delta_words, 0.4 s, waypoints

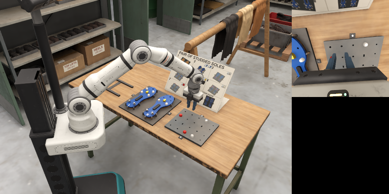R 280 952 1187, 0 100 1, 77 0 -64, 27. Base. Camera 1022, 0 59 80, 100 0 0

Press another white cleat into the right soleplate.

R right 86 down 16 near 53 tipaway 0 B500500500
